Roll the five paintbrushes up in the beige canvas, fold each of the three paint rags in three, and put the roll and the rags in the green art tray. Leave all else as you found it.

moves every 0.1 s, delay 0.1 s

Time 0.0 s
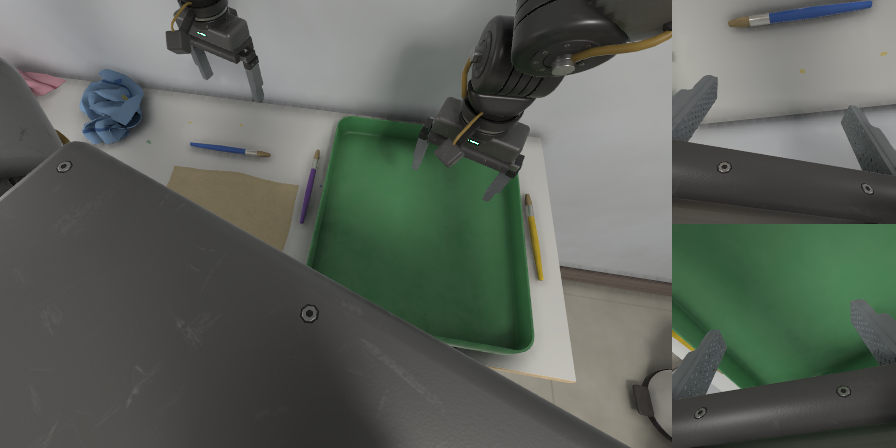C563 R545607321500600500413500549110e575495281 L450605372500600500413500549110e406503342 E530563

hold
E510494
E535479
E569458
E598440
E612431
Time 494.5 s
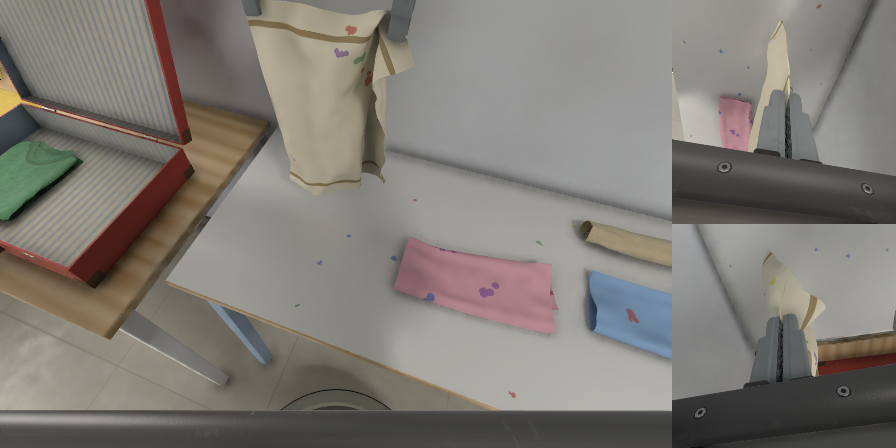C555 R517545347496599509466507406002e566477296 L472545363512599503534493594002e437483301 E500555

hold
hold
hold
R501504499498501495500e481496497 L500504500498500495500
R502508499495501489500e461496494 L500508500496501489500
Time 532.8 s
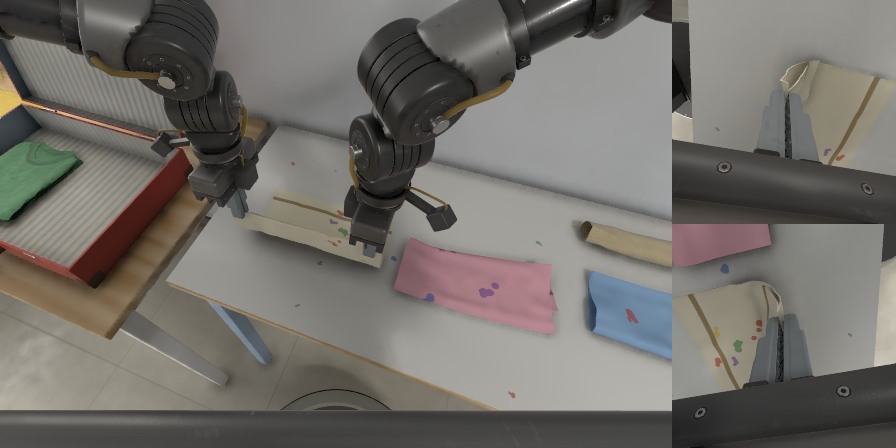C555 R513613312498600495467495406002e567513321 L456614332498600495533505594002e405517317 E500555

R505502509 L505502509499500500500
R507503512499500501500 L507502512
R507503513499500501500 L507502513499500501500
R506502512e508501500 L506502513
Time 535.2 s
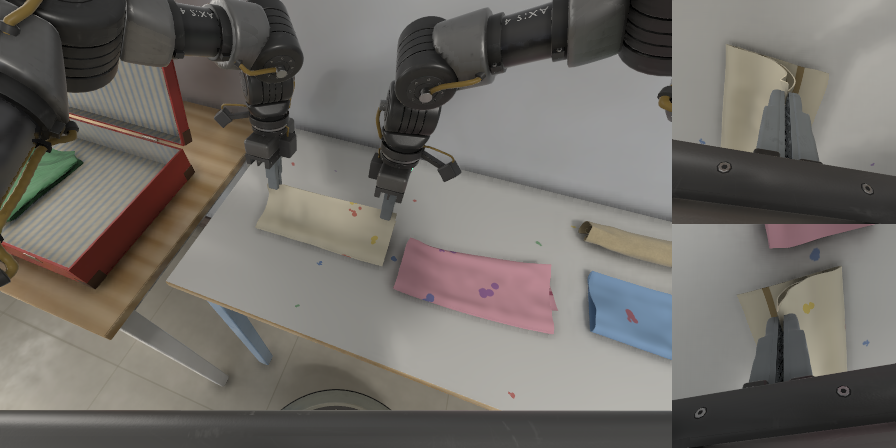C555 R523626340493598482468481407002e574526324 L467627359494598483532518593002e437532326 E500555

R503512508498500501500 L503512508497500501500
R503513508498500501500 L503514508
R504514508498500501500 L503514508498500501500
R502513506498500500500 L502513507
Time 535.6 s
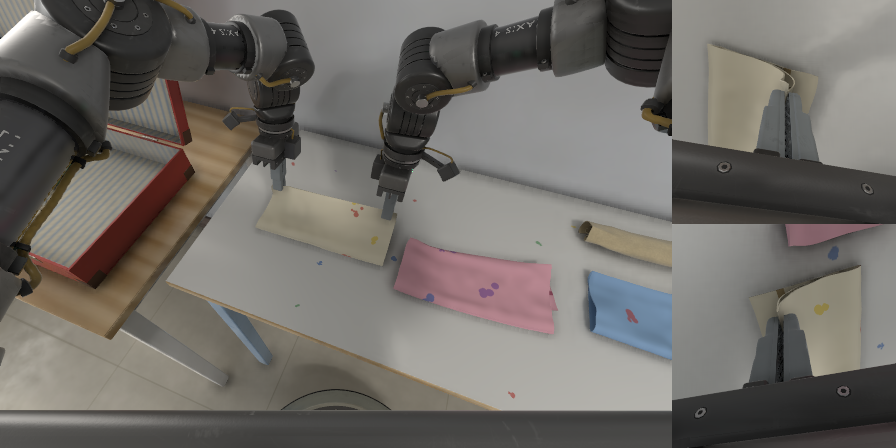C555 R524631343492597479468477408002e573530325 L468632363493598480532522592002e445538326 E500555

R502511505498500500500 L501511505498500501500
R501510504 L501510505
R501509504499500501500 L502509504
R501506503 L501506503
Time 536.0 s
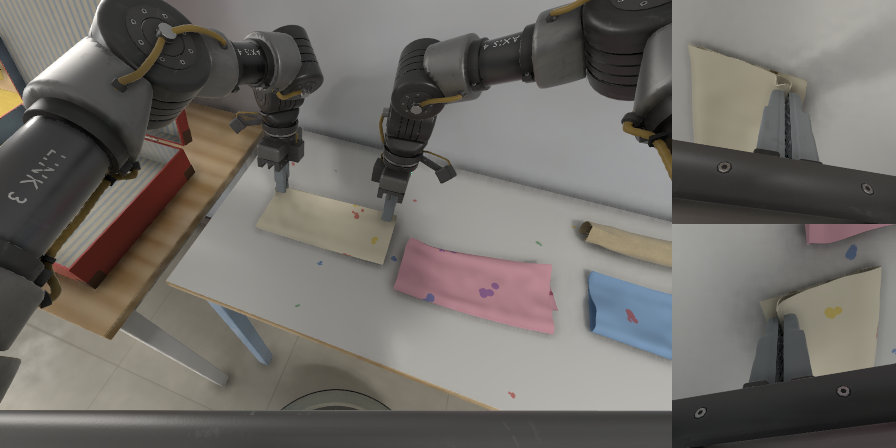C555 R525636345492597477468475408002e572534326 L469636365492597478532524592002e451544325 E500555

hold
L500501500
hold
hold
R500501501 L500501501
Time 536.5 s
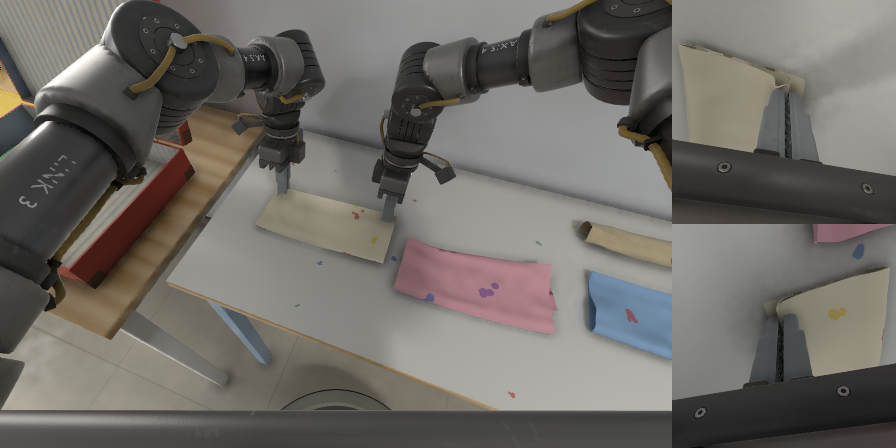C555 R525636346491597477468475408002e572535326 L469636365492597478532524592002e452544325 E500555

L500502501
R500502501 L501502501
R500502501500500500505 L501502501499500500510
R500501502 L501501502500500500505
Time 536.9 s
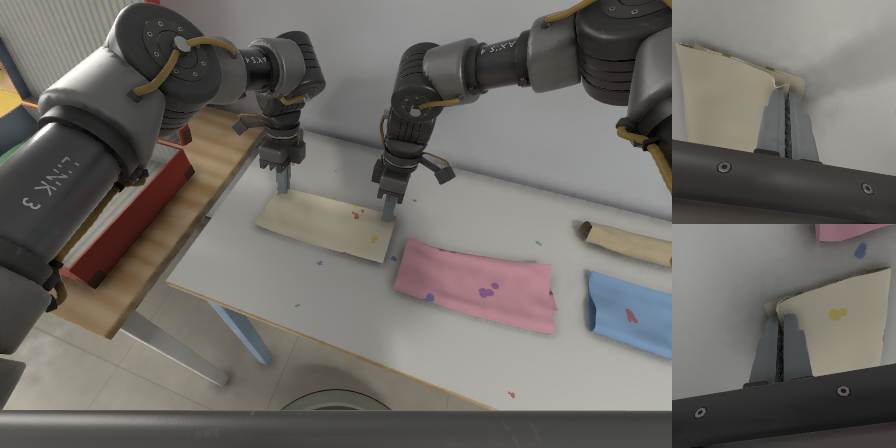C555 R525637346491597477468475408002e571535326 L469637365492597478532524592002e452545325 E500555

R501500503500500500508 L501501502500500500508
R501499503501500499500 L501500502
R501500502501500499505 L501500502501500500509
R501500502 L500499502
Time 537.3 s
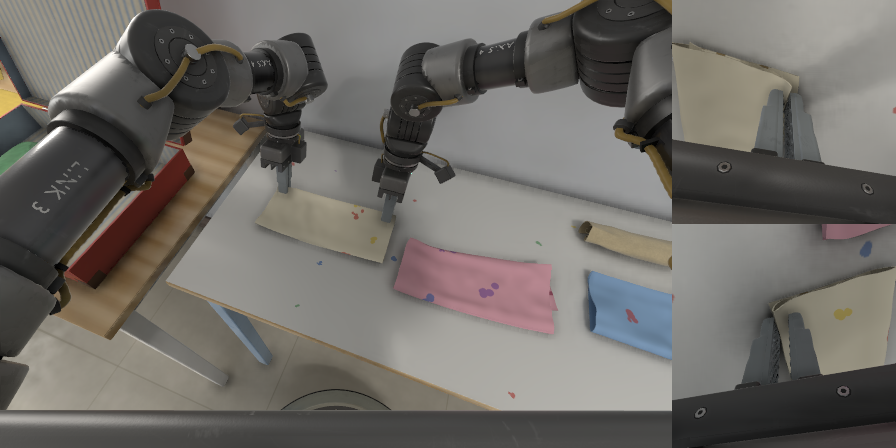C555 R525637347492597477468476408015e571535326 L470637366492597477532524592014e455546324 E500555

R501500502501500500505 L500499502501500500505
R501499502 L501500502
R501499502 L501500502
hold
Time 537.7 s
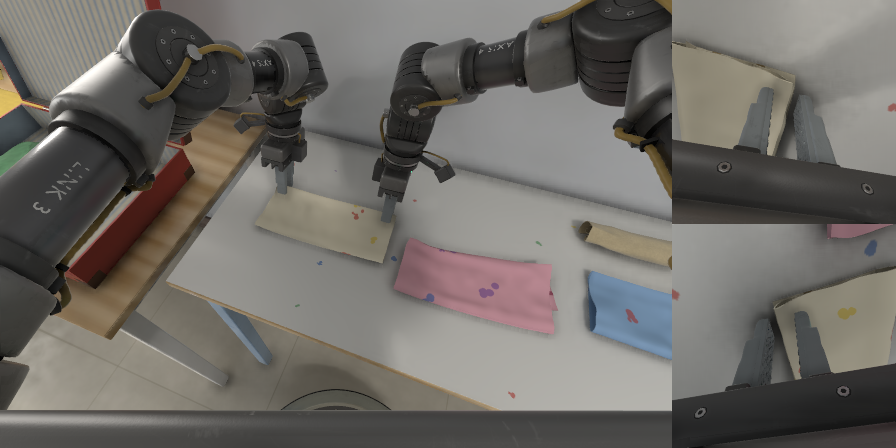C555 R526637348492597478468477408020e571535326 L470637367492597479532523592020e455547324 E500555

L500500501
hold
hold
hold
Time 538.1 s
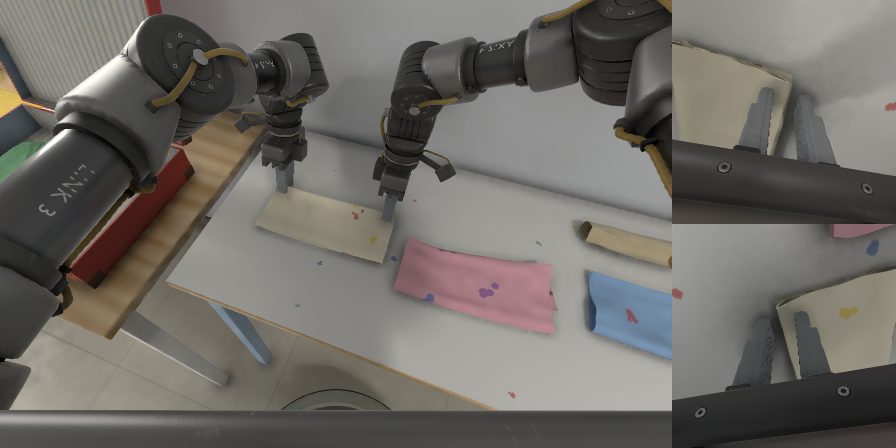C555 R526637348492597478468477408020e571535326 L470637367492597479532523592020e456547324 E500555

R502499505504500499504 L502499505504500498504
R503496510508500497510 L503496510508500497510
R503483509511500496500 L502484509511500496500
R501472504512499496504 L502472504512502495500
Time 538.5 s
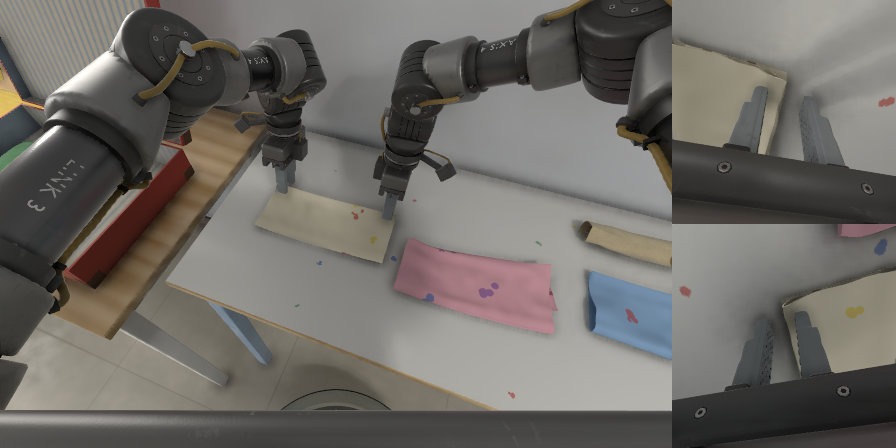C555 R527636350494599485468484407030e571532326 L470637369494599485532516593030e448543325 E500555

R499474499510493497500 L501472499510508496500
R497485495505485499500 L500483495505515497503
R497494494501480500500 L499493493501520499500
R498496495500479500504 L499496494500521499500
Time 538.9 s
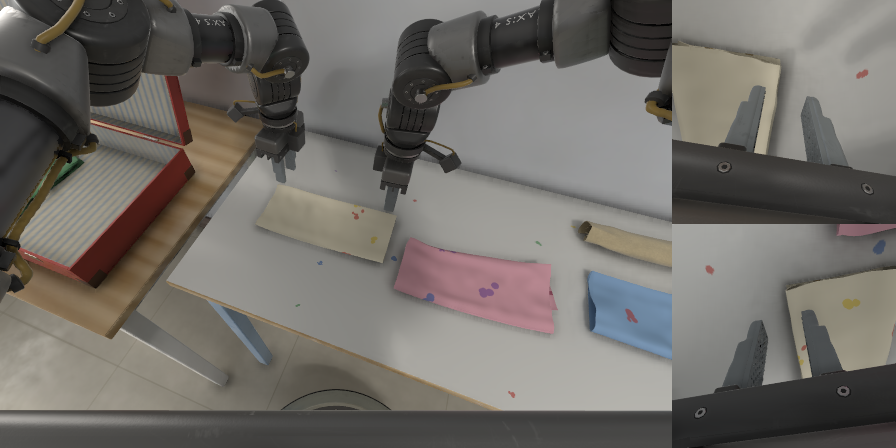C555 R526628350498600495480495402032e572525325 L471628369498600496545504589033e437534326 E500555

R497495495500479500500 L500496493500521499500
R496494494501480500500 L499494493500521499504
R496494493501480500500 L499493493500521500500
R496495494501480501503e502498499 L499495493500521500500
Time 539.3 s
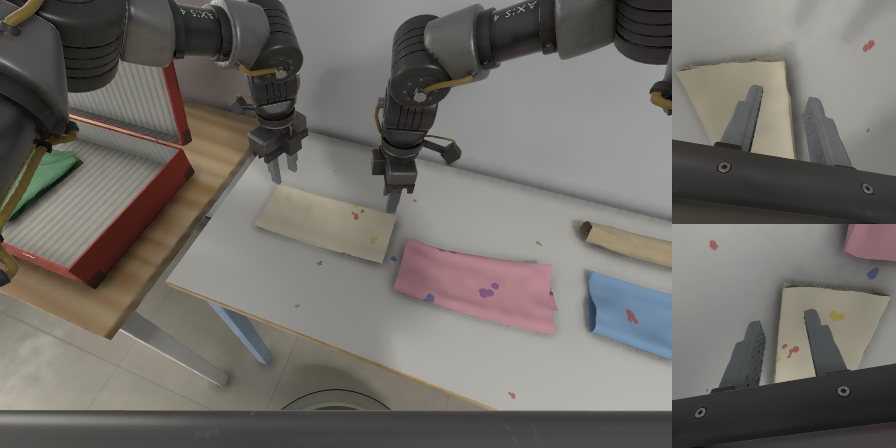C555 R525626348500600496507496400036e570522324 L471626367498600497569504573037e435529325 E500555

R497495495500479501500e502498499 L500495493500521499500
R497495494500480500500e500497499 L499495493500521499504
R497494494501480500500e496492498 L499494493500521499500
R496494494501479500504 L499494492500521499500e493493498
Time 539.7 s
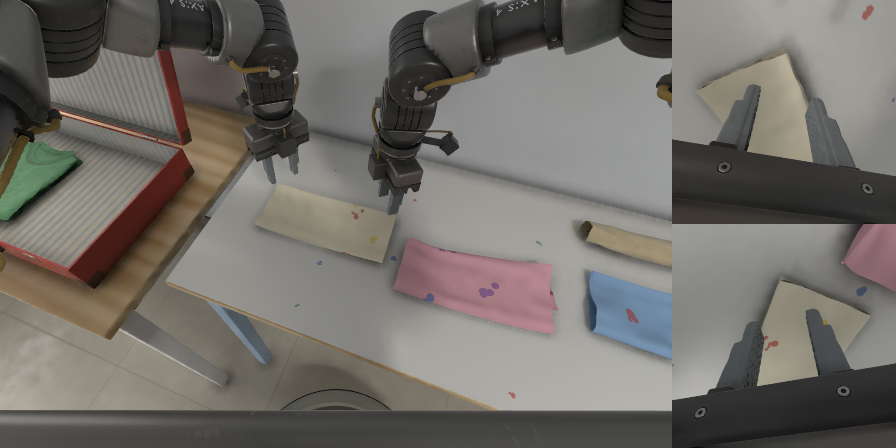C555 R524624345500600496534496406039e570520323 L470624364498600498586503550041e433525324 E500555

R496494494501479500500 L499495492500521499500e492496499
R496495494500480500500 L500495493500521499503e494493498
R496495494501480501500 L499495494501521500500e494493498
R497495494501480501504 L499494493501520500500e492497499
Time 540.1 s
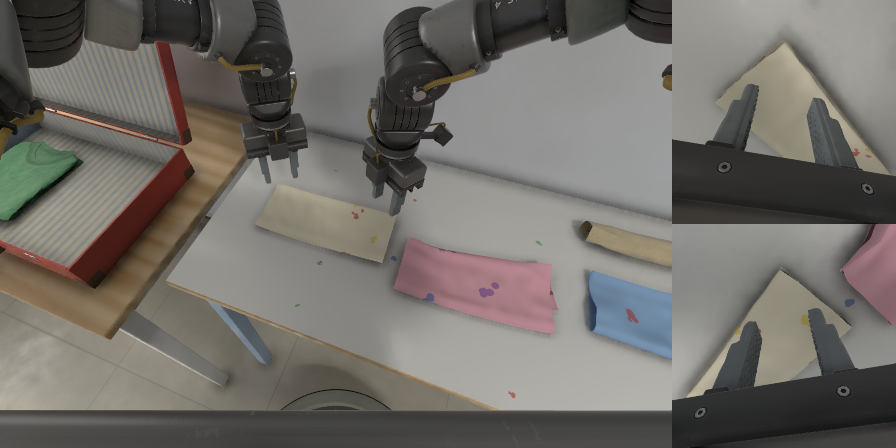C555 R522622343501600497557497418043e568517322 L470622361499600498596502527044e431523324 E500555

R497494494501479500500 L500494492500520499500
R496494494500479500500 L500495493500521499504
R496495494500480500500 L499495493500521499500
R497495494500480500503 L499495493500521499500
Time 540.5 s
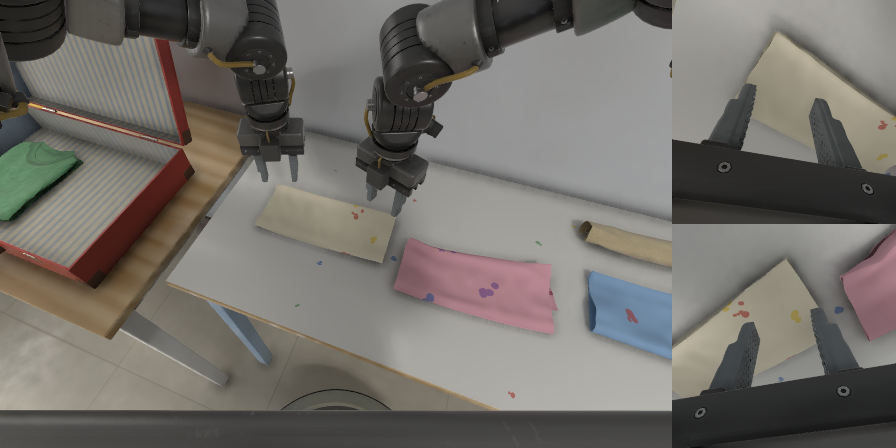C555 R521620341501600498579498439047e567513321 L470620358499600500600501495048e428521323 E500555

R497495494501480500500e500496498 L500494493500520499500
R497495495501481501500e501496498 L500495493500519499500
R498497496500487501500e501497499 L500496495500513500500
R499498499e499497499
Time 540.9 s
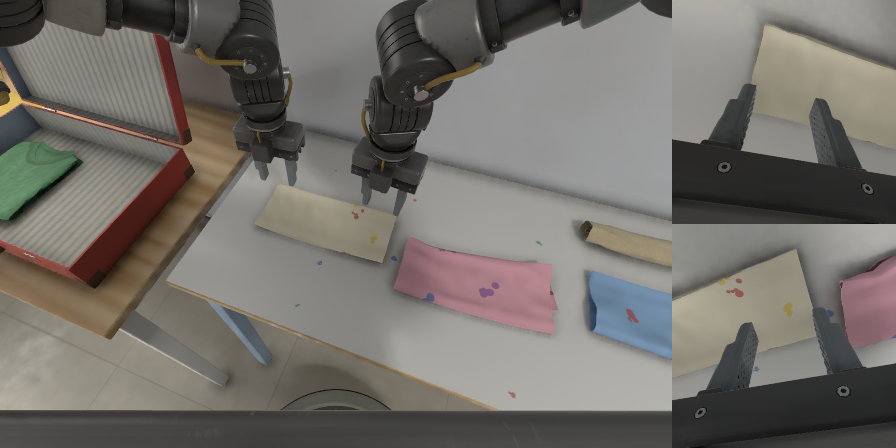C555 R520618339501600499591499460050e567512320 L470618356500600500596500472048e427518322 E500555

R499500499500499500500e499500500 L500500500
R500500500
hold
R500505500 L500505500
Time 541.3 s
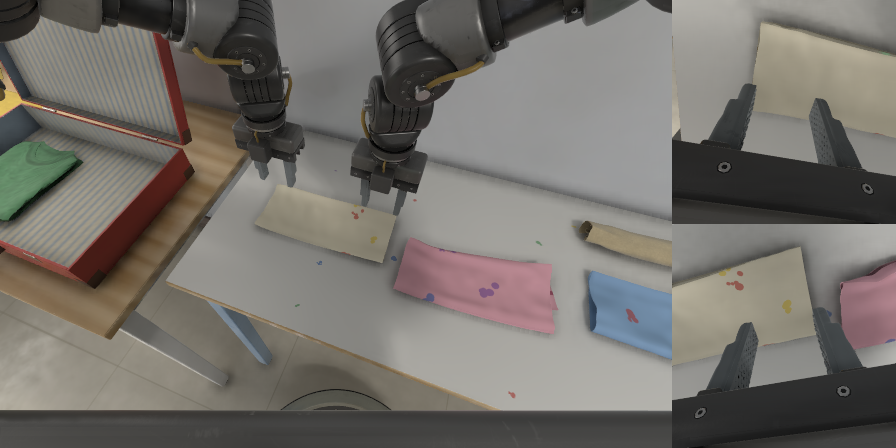C555 R520617339500600499593499464050e567511320 L470618355500600500594500467048e427517321 E500555

R499515501 L500515500
R498524502500499500497 L500524501
R497527503500498500500e498528510 L500527501
R498527502500498500500e500528509 L500527501500500500497
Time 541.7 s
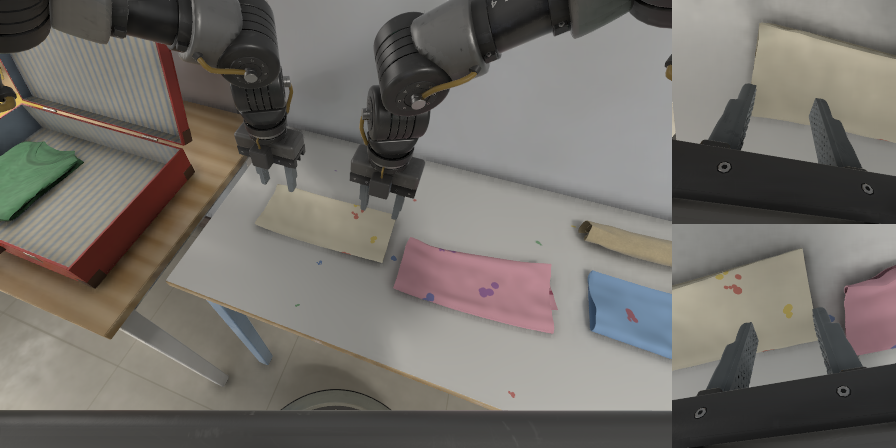C555 R519624339500600499594499465047e565517323 L470624356500600500594500467048e428523323 E500555

R498526501500498500500e499527508 L500526500e498524506
R499523500e496519505 L500522501e496525505
R499518500 L500518500e496521504
R499514500 L500514500e497514502
